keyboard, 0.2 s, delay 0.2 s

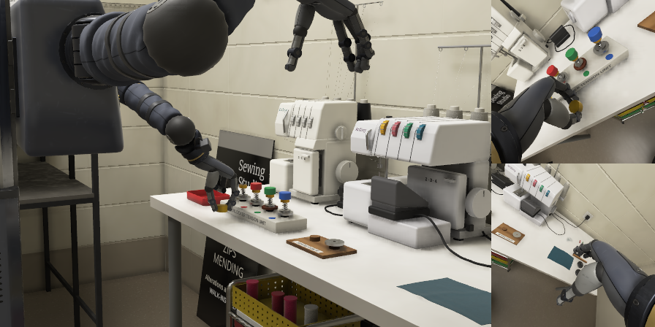R 124 -4 1038, 0 100 0, 91 0 42, 96, tips 15 -12 123, 21 106 124, 4 106 125, -13 107 122, -28 104 102. L -59 350 1607, 0 100 0, -87 0 -49, 21, tips 15 -29 124, 23 -65 125, 6 -65 125, -10 -41 57, -22 -41 52. Base. Camera 1134, 0 15 99, 100 -1 0

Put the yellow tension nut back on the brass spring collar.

L> d3 r33 w8 q5 x15
